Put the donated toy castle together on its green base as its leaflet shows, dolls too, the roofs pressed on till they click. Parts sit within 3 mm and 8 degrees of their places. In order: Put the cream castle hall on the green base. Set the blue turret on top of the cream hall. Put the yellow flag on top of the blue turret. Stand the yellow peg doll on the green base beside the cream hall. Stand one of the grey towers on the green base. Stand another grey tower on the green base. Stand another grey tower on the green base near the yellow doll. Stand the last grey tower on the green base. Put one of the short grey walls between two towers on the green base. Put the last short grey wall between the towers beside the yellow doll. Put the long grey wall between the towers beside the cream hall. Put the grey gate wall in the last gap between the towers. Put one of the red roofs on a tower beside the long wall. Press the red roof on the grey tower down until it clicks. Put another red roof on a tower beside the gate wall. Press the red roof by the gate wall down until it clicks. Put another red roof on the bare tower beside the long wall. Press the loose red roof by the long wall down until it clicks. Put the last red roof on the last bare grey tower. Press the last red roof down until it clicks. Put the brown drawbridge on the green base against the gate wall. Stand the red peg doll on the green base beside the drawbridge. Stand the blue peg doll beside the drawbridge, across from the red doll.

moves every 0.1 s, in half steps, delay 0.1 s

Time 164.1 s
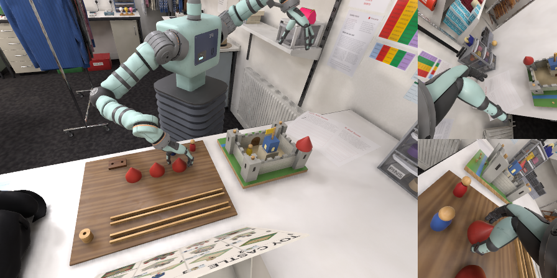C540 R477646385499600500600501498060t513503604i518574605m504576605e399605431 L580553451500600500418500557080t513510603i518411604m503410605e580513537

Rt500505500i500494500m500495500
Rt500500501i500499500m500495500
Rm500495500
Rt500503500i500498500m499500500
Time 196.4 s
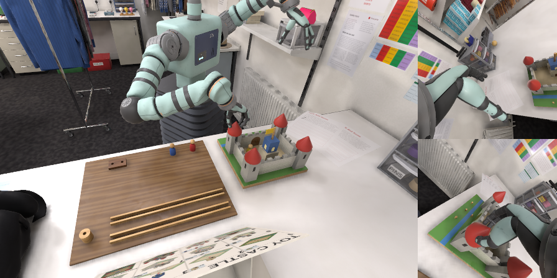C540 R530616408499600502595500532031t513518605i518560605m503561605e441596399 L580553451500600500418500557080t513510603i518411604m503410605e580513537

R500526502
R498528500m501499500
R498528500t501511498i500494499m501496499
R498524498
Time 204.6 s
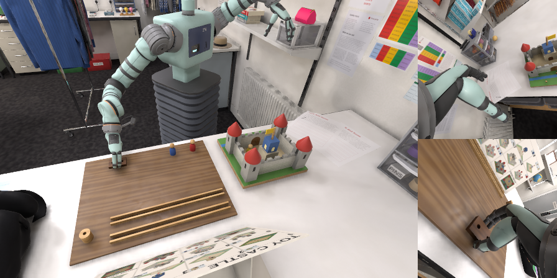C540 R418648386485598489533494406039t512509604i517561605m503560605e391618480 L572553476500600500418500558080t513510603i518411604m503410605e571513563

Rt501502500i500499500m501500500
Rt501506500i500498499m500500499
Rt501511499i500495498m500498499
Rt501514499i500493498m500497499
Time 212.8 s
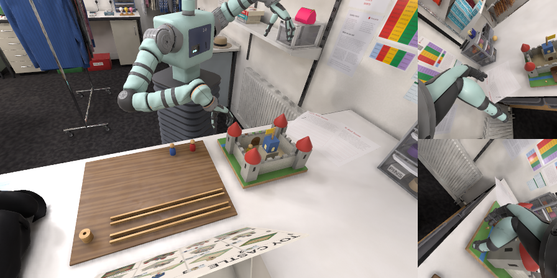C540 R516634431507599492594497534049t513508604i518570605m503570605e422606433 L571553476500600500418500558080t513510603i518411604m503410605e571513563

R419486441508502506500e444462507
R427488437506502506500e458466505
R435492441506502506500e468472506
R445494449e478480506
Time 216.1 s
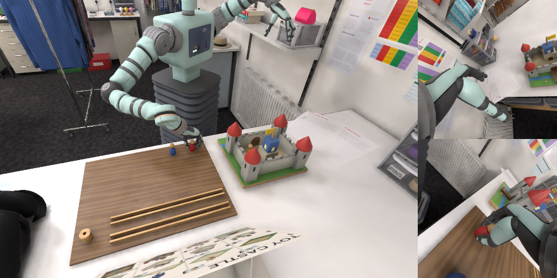C540 R488646410500600500595500532019t513522605i518553605m503554605e406603440 L572553476500600500418500558080t513510603i518411604m503410605e571513563

R522454510
R544444519e524482472
R568450527e544492467
R586462533e560500465
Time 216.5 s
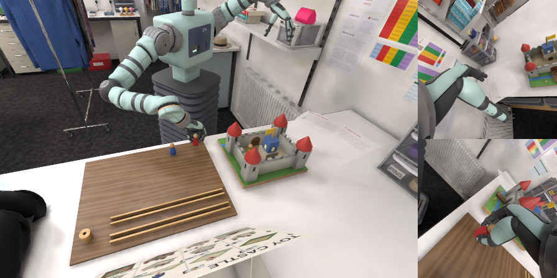C540 R493637412500600500595500532019t513522605i518553605m504553606e408599436 L571553476500600500418500558080t513510603i518411604m503410605e571513563

R596474537e572506467
R598482539e580512473
R596486537e584518479
R598490539e590520485
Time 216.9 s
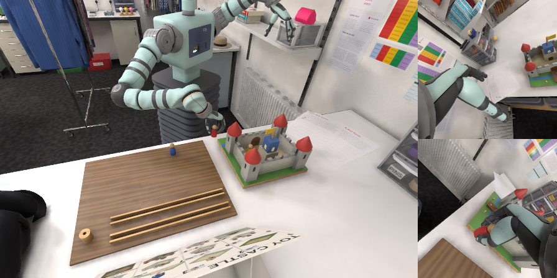C540 R513631419500600500595501532019t513522605i518553605m504553606e423600429 L572553476500600500418500558080t513510603i518411604m503410605e571513563

R598494539e594520491
R598496539e596518497
R598498539t501508498e596516505
R598500539
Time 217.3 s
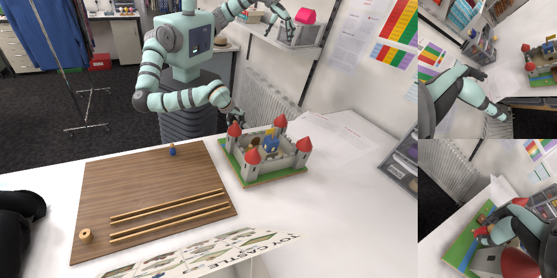C540 R534631426500600500595500532019t513522605i518553605m504553606e444603426 L572553476500600500418500558080t513510603i518411604m503410605e571513563

R596506539
R590512537
R572518531
R552524523498498498500
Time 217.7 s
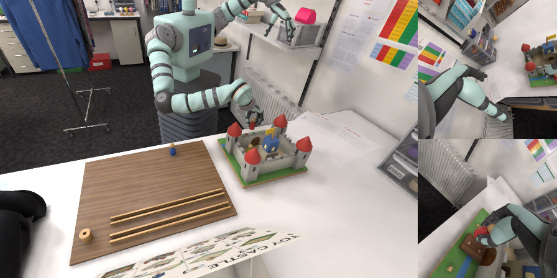C540 R555632434500600500595500532019t513522605i518553605m504553606e464605429 L572553476500600500418500557080t513510603i518411604m503410605e571513563

R528524512
R506522506500500498500
hold
R498502502
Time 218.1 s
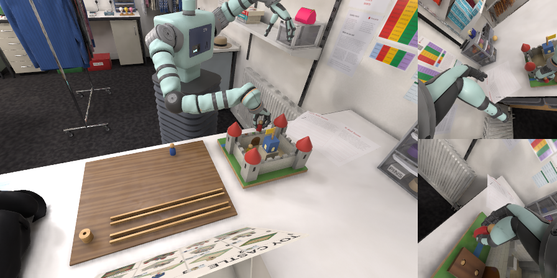C540 R563638437500600500594500533019t513522605i518553605m504553606e470607432 L572553476500600500418500558080t513510603i518411604m503410605e571512563

hold
hold
hold
R500500502
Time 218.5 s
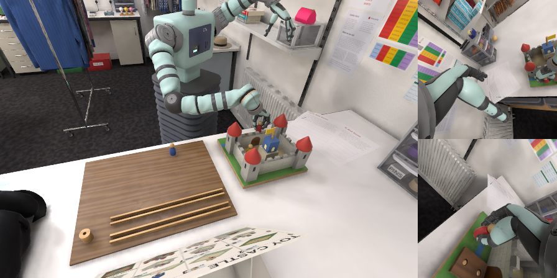C540 R563639437501600500594499533019t513522605i518553605m504553606e470608433 L572553476500600500418500558080t513510603i518411604m503410605e571512563

R500504500
R500506500
R498508502
R498508502
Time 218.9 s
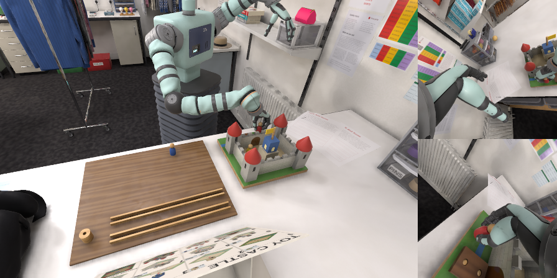C540 R563640436501600500594499533019t513522605i518553605m504553606e470608433 L572553476500600500418500558080t513510603i518411604m503410605e571512563

R500508502
R500508502
R498508504
R498504504
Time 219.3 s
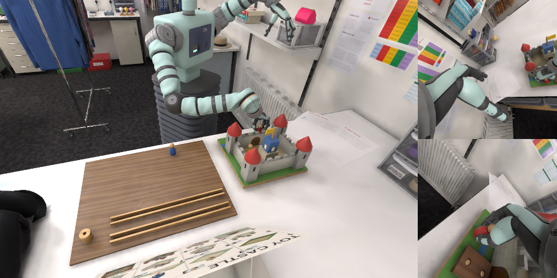C540 R563643436501600500594499533019t513522604i518553605m504553606e470609434 L572553476500600500418500558080t513510603i518411604m503410605e571512563

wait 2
R500498502t501504499i499497499m500498499
R500496502t500501500i500499500m500499500
Rt500499500i500501500m500501500
Rt500499500i500502500m500502500
R498494502t500498500i500503500m500503500
R498490502t500498500i500503500m500503500
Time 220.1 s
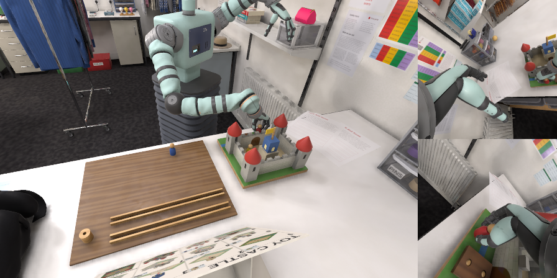C540 R563643436501600500594499533021t514520605i518554606m504554606e470609434 L572553476500600500418500558080t513510603i518411604m503410605e571513563

R498478502t500494500i500509500m500508500
R498464502t500490500i500512500m500512500
R496438502500506500500t499493500
R490416504500510500500e500470478
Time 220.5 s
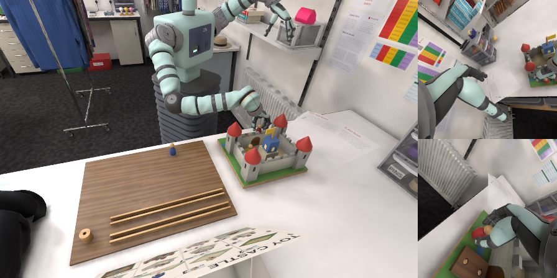C540 R563639436501600500594499533036t513514605i518563606m504563606e470608433 L572553476500600500418500558080t513510603i518411604m503410605e571512563

R472410504500510500500e486468474
R454418503500512500500
R432448501500512500500
R412480501502512502500
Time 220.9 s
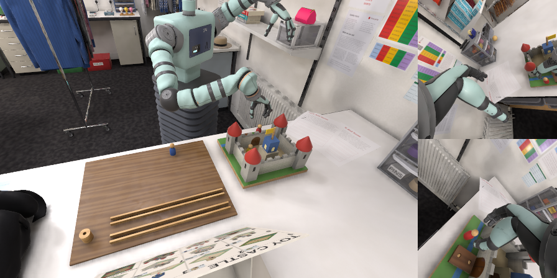C540 R557621436501600499597499525045t513511605i518568606m504568606e465601427 L572553476500600500418500558080t513510603i518411604m503410605e571513563

R398498497502514502500
R394508493500514502500e392500499
R394512489500514502500e390500507
R394512485502514502500e388490513
